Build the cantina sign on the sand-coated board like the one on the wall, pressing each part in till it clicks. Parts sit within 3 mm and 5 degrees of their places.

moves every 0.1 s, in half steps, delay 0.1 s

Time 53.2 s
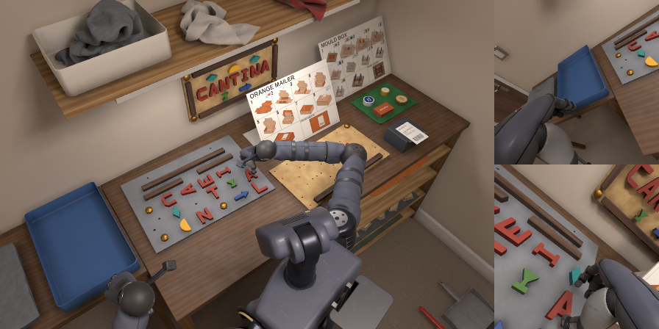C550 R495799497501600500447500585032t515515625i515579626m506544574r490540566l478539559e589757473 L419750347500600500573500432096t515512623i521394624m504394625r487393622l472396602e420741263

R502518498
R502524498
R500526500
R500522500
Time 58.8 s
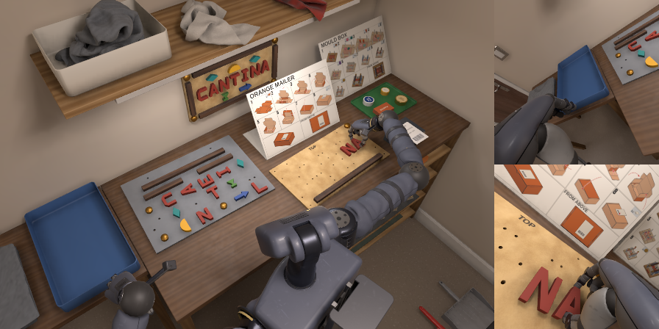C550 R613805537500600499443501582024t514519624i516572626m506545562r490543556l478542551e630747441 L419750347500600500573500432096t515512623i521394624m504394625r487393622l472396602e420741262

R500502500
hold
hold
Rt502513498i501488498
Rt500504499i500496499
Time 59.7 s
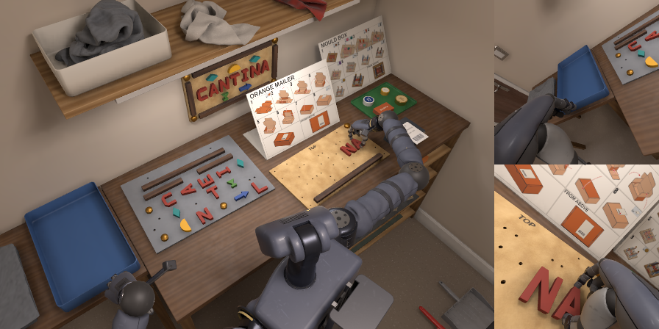C550 R613805537500600499443501582028t514516624i515574626m506545562r490543556l478542551e630748441 L419750348500600500573500432096t515512623i521394624m504394625r487393622l472396602e420741262

R498480502i500504500m500499505r500498504l501498502
R495482506t501499500i500503500m500499506r500499503l501497503
R493490511500500502500m500501507r500498507l500499504
R490500517m500500506r500500504l500499503
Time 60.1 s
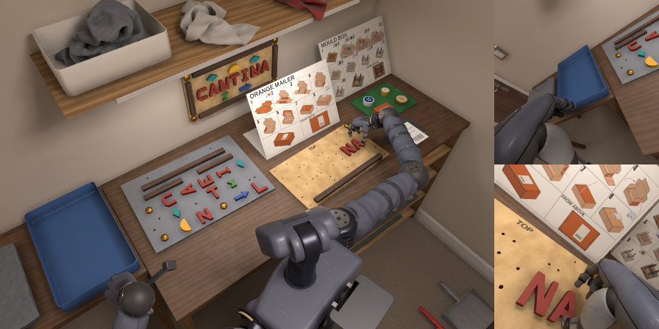C550 R612801538500600499443501582033t515514624i515579626m506544567r490542559l479539553e630747441 L419750347500600500573500432096t515512623i521394624m504394625r487393622l472396602e420741262

R493508513502500500500m500500505r500500503
R495514506m500499504r500500502l501500502
R500518500r500500502l501500502
R500522500t500501500r500500502
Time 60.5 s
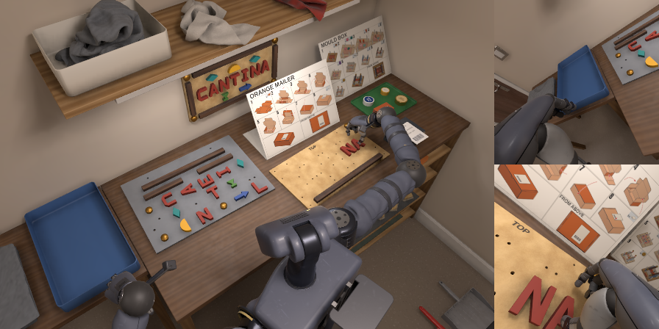C550 R611803540499600500443500582033t515513624i515579626m506544574r490541563l478539557e629748443 L419750347500600500573500432096t515512623i521394624m504394625r487393622l472396602e420741262

R500532500r500500502l500500502
R502540502
R504540502t502501501r500499501l500500502
Rr500499501
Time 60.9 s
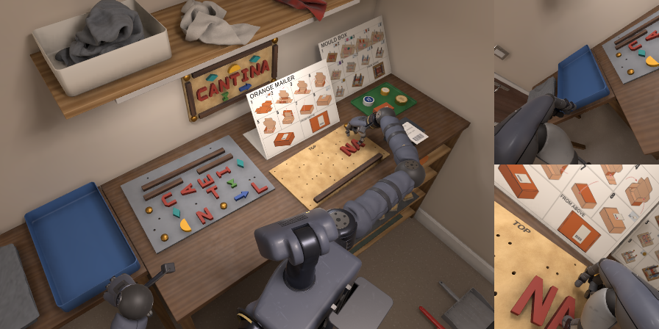C550 R611803540500600499443500582032t513514623i515579626m506544574r490541565l478539559e628748444 L419750346500600501573500432096t515512623i521394624m504394625r487393622l472396602e420741262

Rt503501502
hold
hold
hold
hold
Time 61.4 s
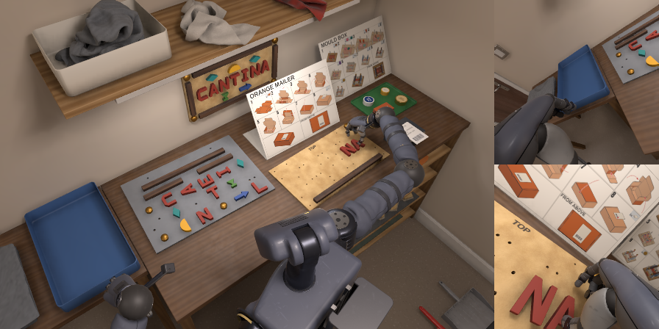C550 R611803539501600498444502582032t514514624i515579626m506544574r490540566l478539560e627748445 L419750346500600500573500432096t515512623i521394624m504394625r487393622l472396602e420741262

Rt503501502
Rt503502501
hold
hold
R504528502t501504500i500497500
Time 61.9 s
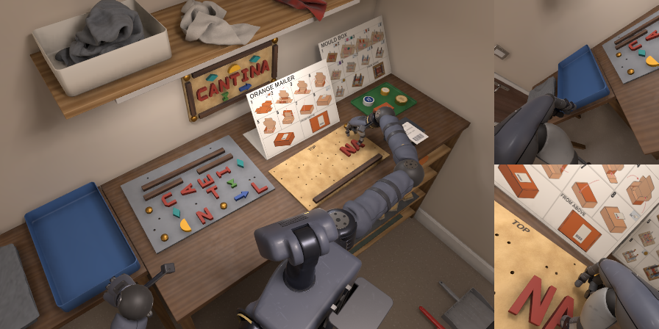C550 R611803540501600498443502582033t516513625i515579626m506544574r490540566l478539560e627748445 L419750346500600500573500432096t515512623i521394624m504394625r487393622l472396602e420741262

R504514502t500511500i500490500
R504498504t499503500i500496500
R500482502t499510499i501492499m500500498r500500498l501500498
R488462497t499516497i501487497m500500497r500500497l501500497
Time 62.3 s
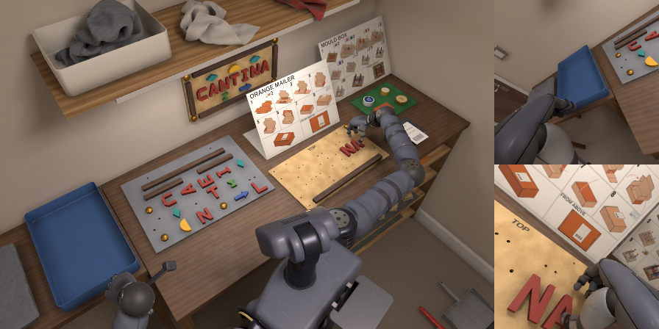C550 R611802540501600498443502582025t516518625i515573626m506544574r490540566l478539560e628747444 L419750348500600500573500432096t515512623i521394624m504394625r487393622l472396602e420741262

R473452487t500517496i501484496m500500497r500500497
R445460472t499499501i499501501m500500502r500500502l500500501
R418474461t499497501i499503501r500500502e517490474
R402488455t500493502i499508502m500500502r500500502e515492475
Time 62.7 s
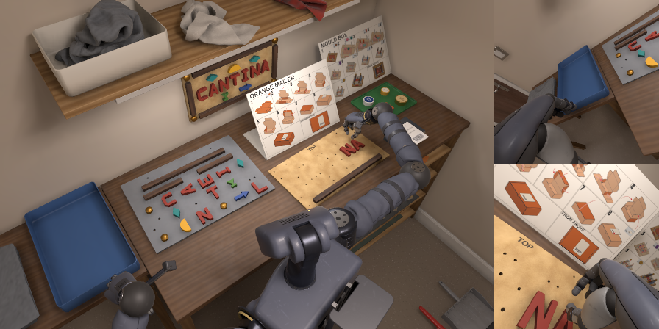C550 R602794536500600500443500582009t515529623i516563624m507543573r490540565l479539558e630746441 L419749347500600500573500432096t515512623i521394624m504394625r487393622l472396602e420741262

R396496454500502500500m500500501l500500501e510494483
R394498454
R396500456
R396502460
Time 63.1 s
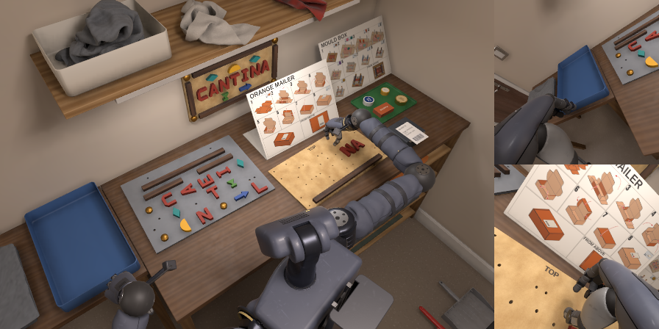C550 R580793526500600500444500583015t515525624i515568625m507543574r490540566l478539559e633744437 L419749347500600500573500432096t515512623i521394624m504394625r487393622l472396602e420741262

R393502464
R391502464
R393500466
R393500468500502502500
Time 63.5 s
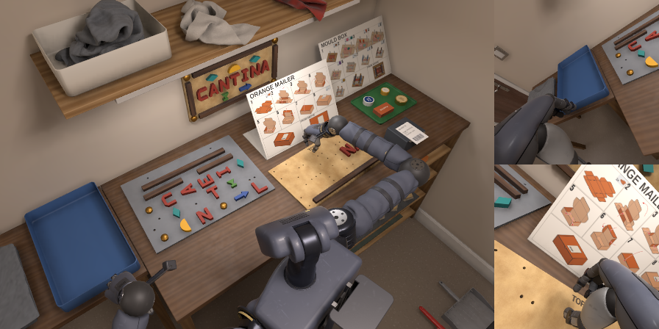C550 R557793518500600500444500583015t515525624i515568625m507543574r490540566l478539560e629743442 L419750348500600500573500432096t515512623i521394624m504394625r487393622l472396602e420741262

R390500472
R390500474
R390500476
R390502478
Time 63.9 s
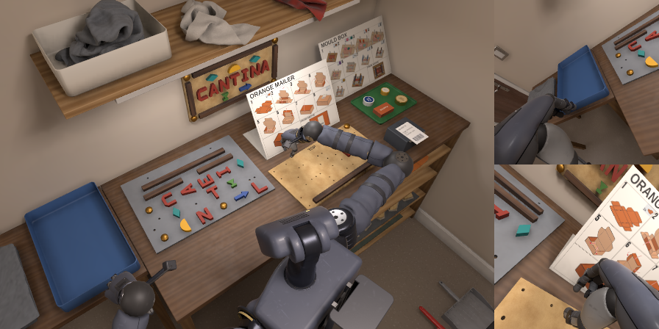C550 R534793512499600500444500583015t515525624i515568625m507543574r490540566l478539560e621747453 L419750347500600500573500432096t515512623i521394624m504394625r487393622l472396602e420741262

R390502480500502500500
R389500482
R389500484e406520554
R389500488
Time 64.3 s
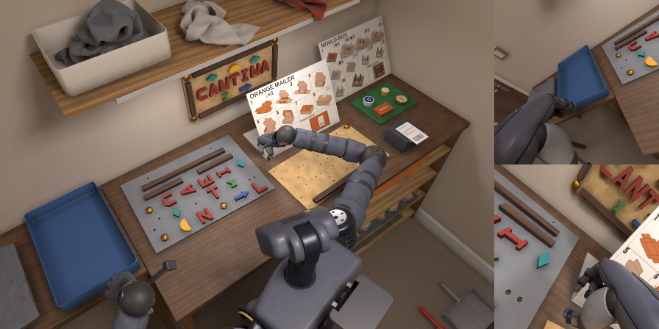C550 R510793508499600500445500584015t515525624i515568625m507543574r490540566l478539560e604753466 L419750348500600500573500432096t515512623i521394624m504394625r487393622l472396602e420741262

R389498488500500500500
R389500488
R388500492
R388500494
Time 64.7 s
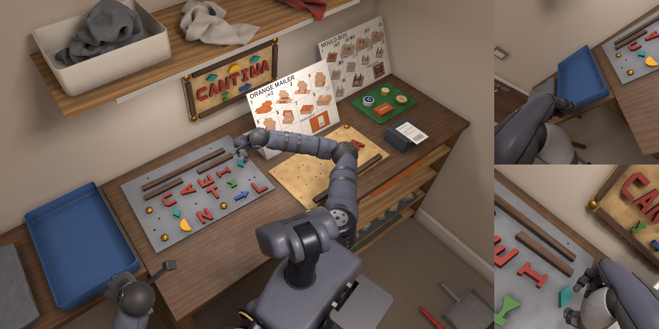C550 R485793506500600499445500584016t515525624i515568625m507543574r490540566l478539560e582757475 L419750347500600500573500432096t515512623i521394624m504394625r487393622l472396602e420741262

R388500496
R388500496502502500500
R390500498
R389500500e387488486
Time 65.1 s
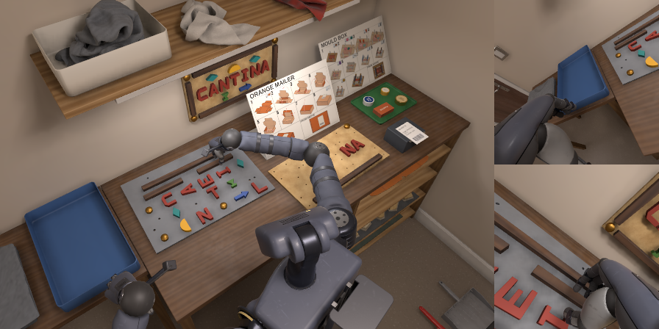C550 R461793505500600499446501584016t515525624i515568625m507543574r490540566l478539560e557758477 L419750348500600500573500432096t515512623i521394624m504394625r487393622l472396602e420741262

R389500502
R389504502
R395514501
R421524503
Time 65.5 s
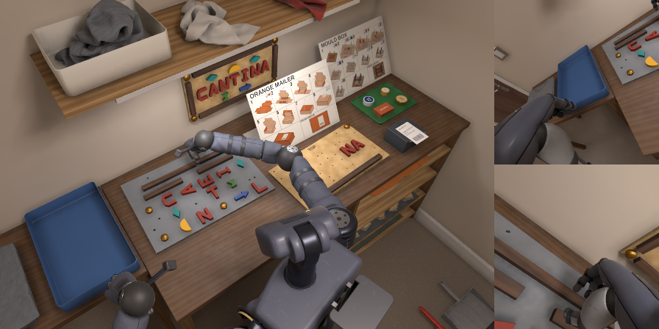C550 R437794505500600499446501584016t515525624i515568625m507543574r490540566l478539560e532756472 L419750347500600500573500432096t515512623i521394624m504394625r487393622l472396602e420741262

R451532503
R479524504
hold
hold
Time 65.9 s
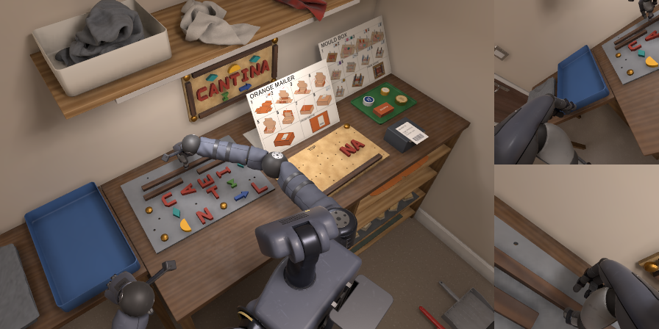C550 R427799506500600500446500584016t515525624i515568625m507543574r490540566l478539560e519758466 L419750347500600500573500432096t515512623i521394624m504394625r487393622l472396602e420741262

R500500500
hold
R500502500500502500500
R500510498
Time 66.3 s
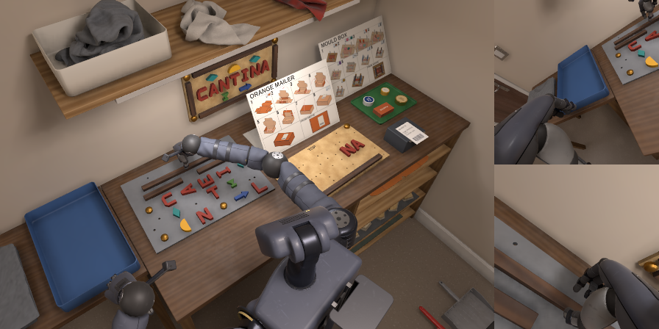C550 R427799506500600500446500584016t515525624i515568625m507543574r490540566l478539560e519758466 L419750347500600500573500432096t515512623i521394624m504394625r487393622l472396602e420741262

R500520498
R500524500
R500526500
R500520500
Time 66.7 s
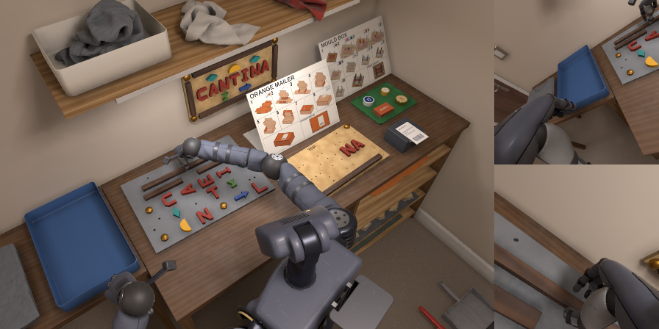C550 R427803506500600500447500585016t515525624i515568625m507543574r490540566l478539560e519759465 L419750347500600500573500432096t515512623i521394624m504394625r487393622l472396602e420741262

R500514500
R500506500
hold
hold
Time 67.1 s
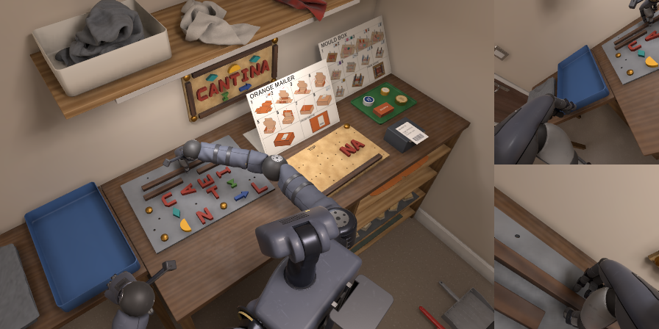C550 R427805506500600500447500585016t515525624i515568625m507543574r490540566l478539560e519761465 L419750347500600500573500432096t515512623i521394624m504394625r487393622l472396602e420741262

Rt500505500i500497500
hold
Ri500497500
Rt500504500i500496500
hold
R500500500t500499500i500499500
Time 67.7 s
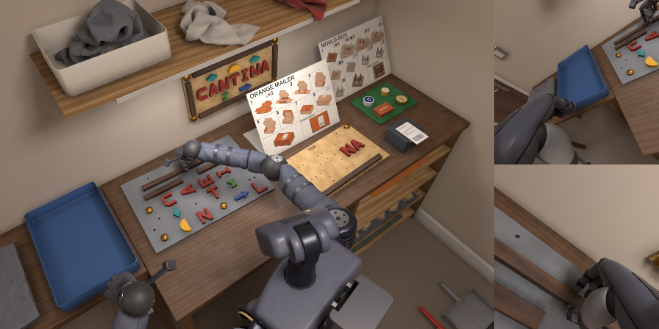C550 R427805506500600500447500585009t516530624i515565625m507543574r490540566l478539560e519761465 L419750347500600500573500432096t515512623i521394624m504394625r487393622l472396602e420741262

Rt500507498i501494498m500500499l501500499
Rt501515495i502486495m500500497r500500497l501500497
Rt502521493i503481493
Rm500500497r500500497
R500494500m500500497r500500497l501501497
R500486500i503481493m500500497
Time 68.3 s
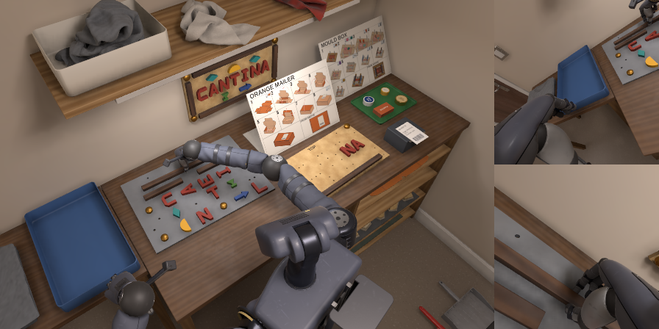C550 R427805506500600500447500585007t516532624i516563625m507544571r490540563l479539557e519761465 L419750347500600500573500432096t515512623i521394624m504394625r487393622l472396602e420741262

R502472498500502500500m500500497r500500497
R509456495m500500497r500501497l500500498
R528448485500508500500e526474519
R558448468498520500500m500500497r500501497l500500498
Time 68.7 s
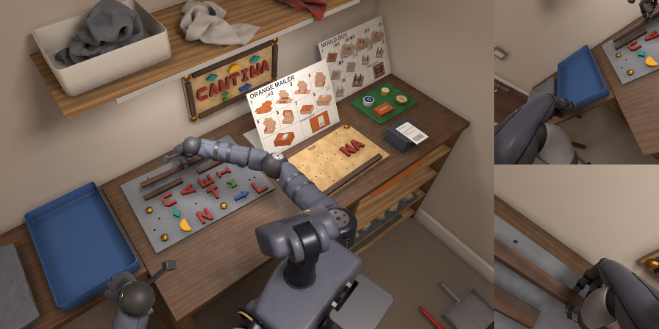C550 R429798505500600500448500585007t516531624i516563625m507544567r490540559l479540553e520759466 L419750348500600500573500432096t515512623i521394624m504394625r487393622l472396602e420741262

R585462463498524500500
R600478471498520500500m500500497r500501498l500501499
R609492482498514498500
R612496492498508498500e598498527
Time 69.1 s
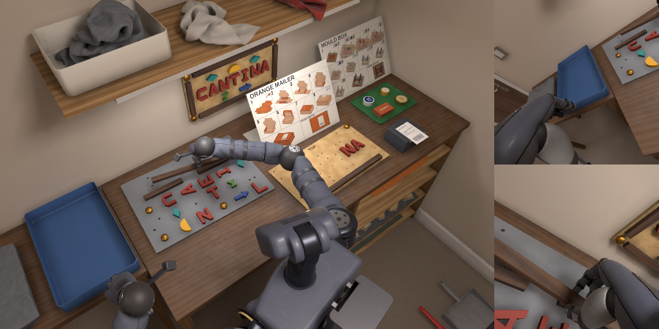C550 R447792498499600500461500592007t516531624i516563625m507544564r490541557l479540552e534757473 L419750347500600500573500432096t515512623i521394624m504394625r487393622l472396602e420741262

R613498500498506498500m500501499r499501499l500501499
R614498507
R614500510498500498500
R611498516498498500500
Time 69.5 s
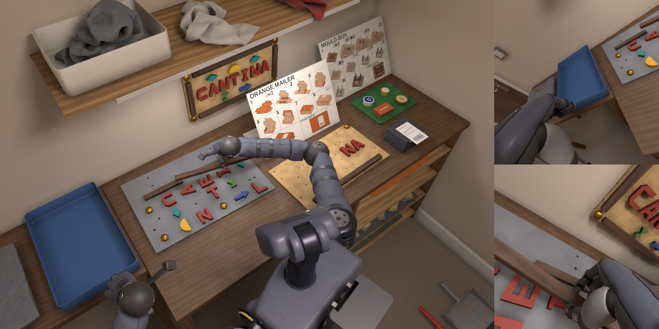C550 R471791498500600500465500594007t516531624i516563625m507545563r490542556l478542551e557757477 L419750347500600500573500432096t515512623i521394624m504394625r487393622l472396602e420741262

R610500522498496500500
R610500524500494500500
R608500526500492498500
R605500530498492498500
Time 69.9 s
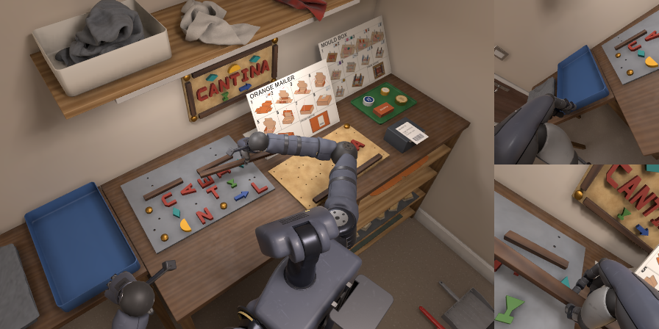C550 R494791503500600499461500592007t516531624i516563625m507545563r490542556l478542551e581757475 L419750348500600500573500432096t515512623i521394624m504394625r487393622l472396602e420741262

R605500534498492500500
R605500538500492500500
R604502540500492500500
R602502539500490500500
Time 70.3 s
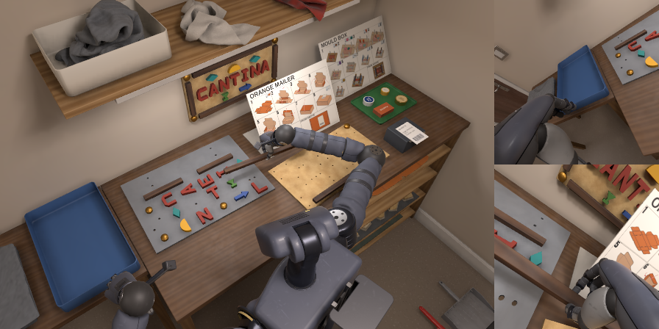C550 R517791510500600499456501590007t516531624i516563625m507545563r490542556l478542551e603753467 L419750348500600500573500432096t515512623i521394624m504394625r487393622l472396602e420741262

R602502541500490500500
R600502545500490500500
R599504547500490500500
R599504549500490500500e536488466
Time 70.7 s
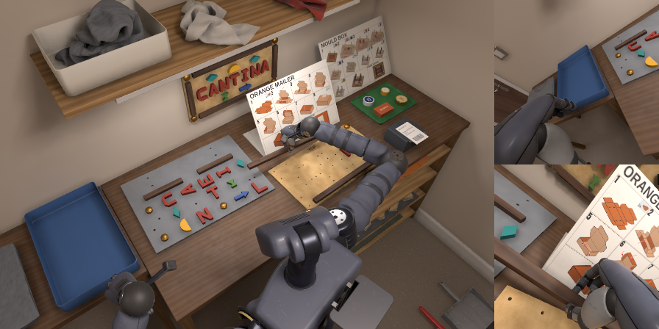C550 R539792519500600499449501586007t516531624i516563625m507545563r490542556l478542551e618748456 L419750347500600500573500432096t515512623i521394624m504394625r487393622l472396602e420741262

R597506549500490500500e527498473
R595512551500490500500
R580522543500492500500
R555534530500494498500
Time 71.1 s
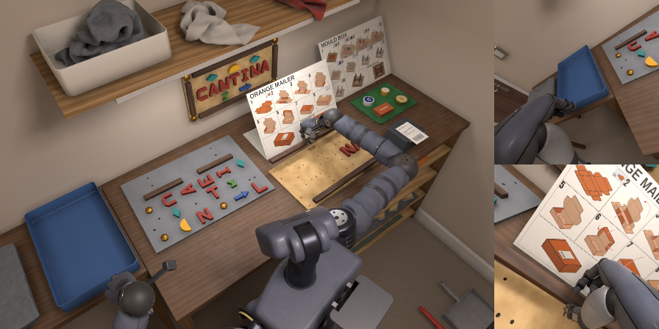C550 R560794530500600498443501582007t516531624i516563625m507545563r490542556l478542551e624746449 L419750347500600500573500432096t515512623i521394624m504394625r487393622l472396602e420741262

R528528517
R510514505
hold
R500500498
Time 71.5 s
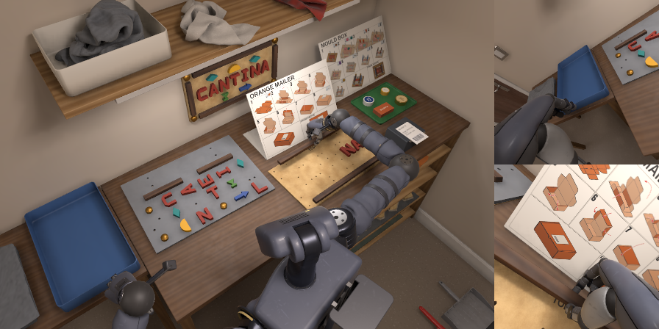C550 R565799533501600499441502581007t516531624i516563625m507545563r490542556l478542551e624746449 L419750348500600500573500432096t515512623i521394624m504394625r487393622l472396602e420741262

hold
R498504496500498500500
R497512492
R497518490502498502500
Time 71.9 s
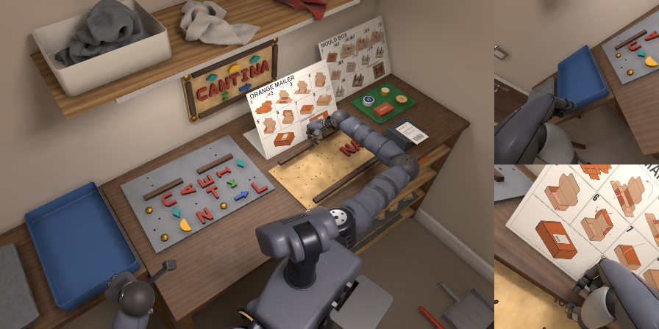C550 R565800533501600499441501580007t516531624i516563625m507545563r490542556l478542551e624746449 L419750348500600500573500432096t515512623i521394624m504394625r487393622l472396602e420741262

R498518496
R500514502
R500510504
R502508504
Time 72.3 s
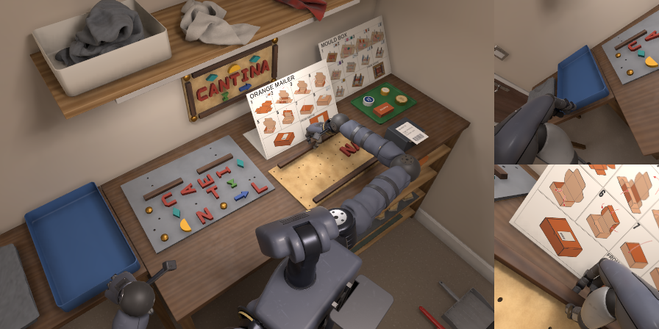C550 R565803532500600499440500580007t516531624i516563625m507545563r490542556l478542551e625746448 L419750348500600500573500432096t515512623i521394624m504394625r487393622l472396602e420741262

R502506502
R500506500
R500508500
R500506500
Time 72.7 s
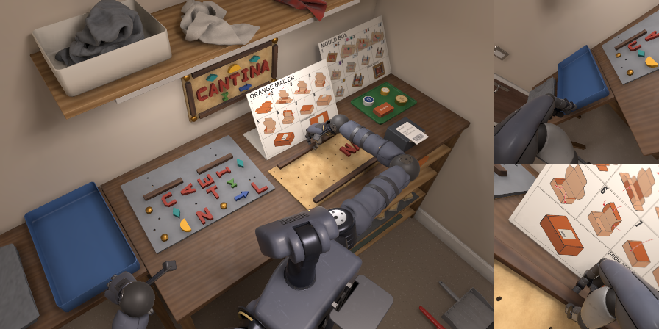C550 R565805532500600499440500580007t516531624i516563625m507545563r490542556l478542551e624746449 L419750347500600500573500432096t515512623i521394624m504394625r487393622l472396602e420741262

hold
R500502500
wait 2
Rt501510497i501491497
R500500500t500499500i500499500
R500498500t500498500i500501500
R500496500t500497500i500502500
R500488500i500502500
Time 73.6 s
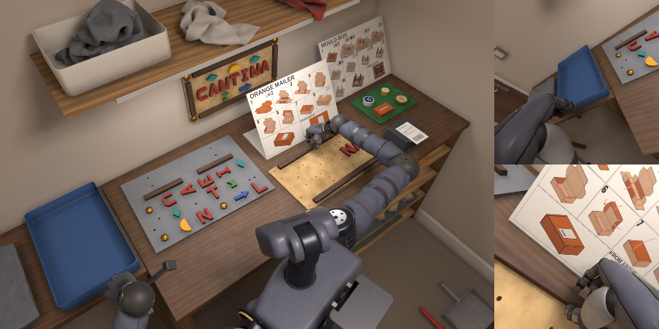C550 R565805532500600499440500580010t516529624i515564625m507545563r490542556l478542551e624746449 L419750347500600500573500432096t515512623i521394624m504394625r487393622l472396602e420741262

R500478498
R502476496t500499500m500500501
R507480491t500498500i500501500m500499505r500500503l500499504
R514490483i500502500m500498507r500499503l500499503
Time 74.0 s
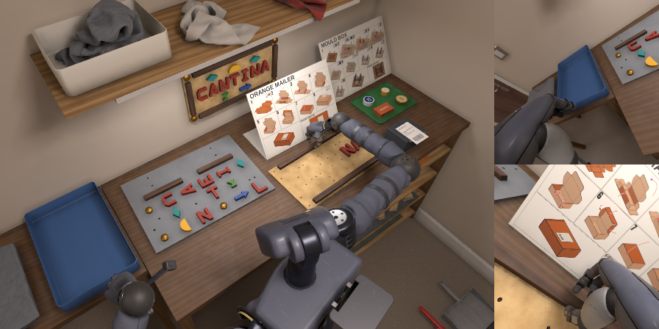C550 R565801532500600500440500580012t515528624i515566625m507545563r490542556l478542551e625745448 L419750347500600500573500432096t515512623i521394624m504394625r487393622l472396602e420741262

R519500476m500498507r500498507l501498506
R514508481m499500505r500500504l500500503
R505512492m499501504r500500503l500500503
R500520498m500501503r500500502l500500502
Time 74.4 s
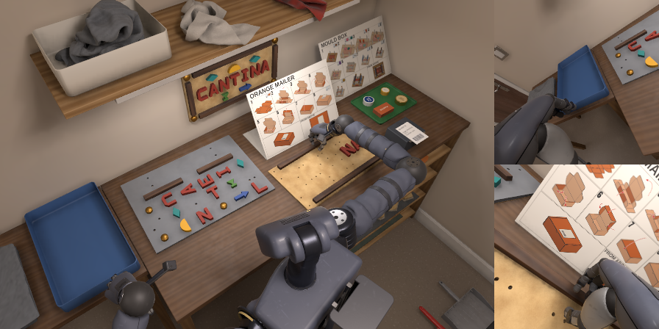C550 R568801528500600500440500580014t515526624i515568625m506543571r490541562l478540556e628744444 L419750347500600500573500432096t515512623i521394624m504394625r487393622l472396602e420741262

R500524500500500500500r500500502
R502530498i500501501r500500502
R502538498i500502501m500500501r500500502l501500501
R502538498i500502502
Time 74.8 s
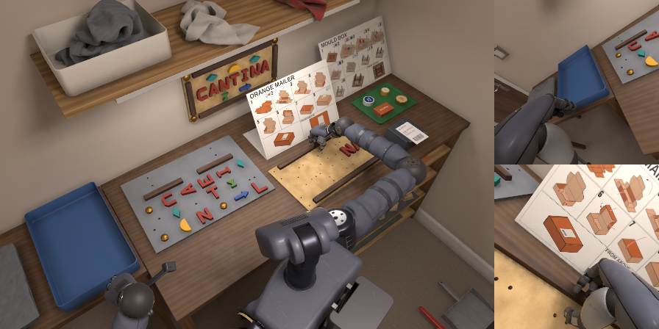C550 R568803528498600502440497580013t515526624i515566624m507543573r490541564l478540558e628744444 L419750347500600500573500432096t515512623i521394624m504394625r487393622l472396602e420741262

Ri500504502r500499501
Rl500499501
Ri499505502
R504536496t500503500i500501502
R504524498i500501501
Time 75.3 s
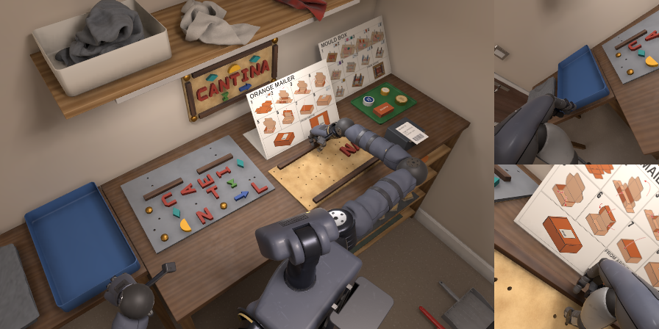C550 R568803528497600503441496580013t515526624i515565624m507543574r490540566l478539560e628744444 L419750346500600500573500432096t515512623i521394624m504394625r487393622l472396602e420741262

R504512498t500510498i501493499m500500498r500500498l501501498
R502498500t501517495i502484495m500500497r500500497
R500482498t501519494i503480494m500500497r500500497l501501497
R491462491m500500497r500500497l501500497
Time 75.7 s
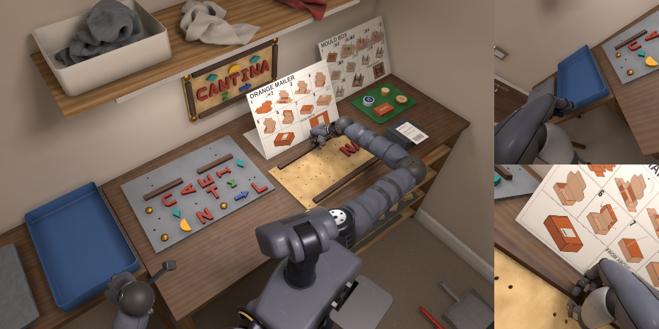C550 R568802528499600500440499580000t516539621i517556622m507543572r490540564l479540558e628744444 L419750348500600500573500432096t515512623i521394624m504394625r487393622l472396602e420741262

R476454479500500500500t499487504i498512504m499500502r500500502l500500502
R450464462498502502500t499487504i498512504r500500502l500500502
R427478448498502504500m500500502l500500502
R414490440498502504500m500500502r500500502l500500501e495504508
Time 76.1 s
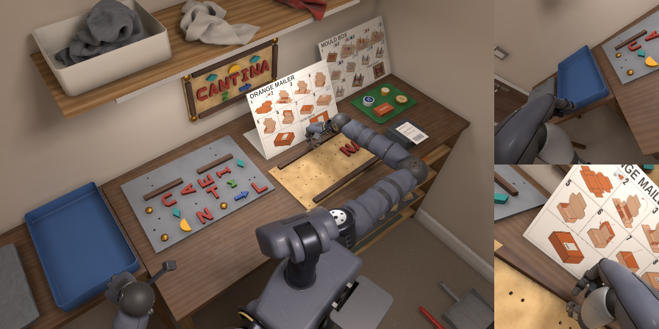C550 R561794522498600499441500581006t515532624i515562625m506543573r490540564l479540558e628743443 L419750347500600500573500432096t515512623i521394624m504394625r487393622l472396602e420741262

R410496436498502504500e490510515
R412500436495502506500e486512521
R412502436495502506500
R412502436496502504500
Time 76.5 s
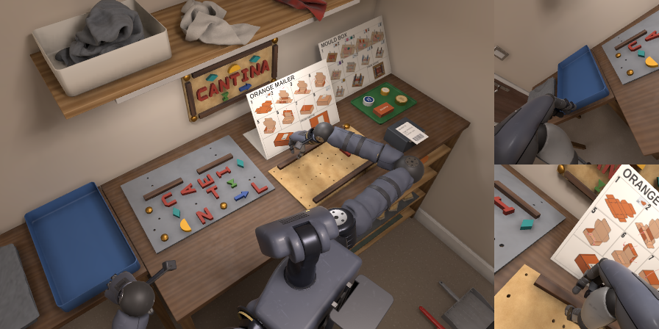C550 R542793508495600497442499582010t515529624i515564625m506543574r490540566l479540559e626744446 L419750347500600500573500432096t515512623i521394624m504394625r487393622l472396602e420741262

R412500436498502504500
R412500436498502504500
R412500436498502504500
R412500436495502506500
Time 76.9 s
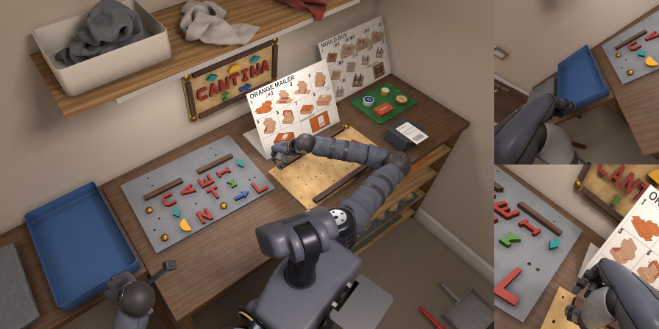C550 R522793494493600496443499582010t515529624i515564626m506543574r490540566l479540559e620747454 L419750347500600500573500432096t515512623i521394624m504394625r487393622l472396602e420741262

R412500436495502506500
R412502436498502504500
R412502436498502504500
R414506436498502504500e408524546
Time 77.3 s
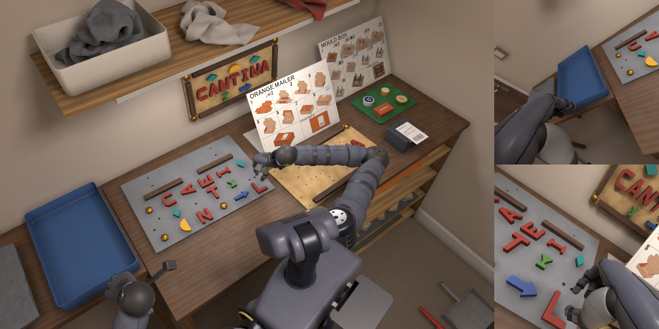C550 R503793481489599494445499583010t515529624i515564626m506543574r490540566l479540559e606753465 L419750347500600500573500432096t515512623i521394624m504394625r487393622l472396602e420741262

R418512439498502504500
R439522455498502504500
R463532472
R485524488
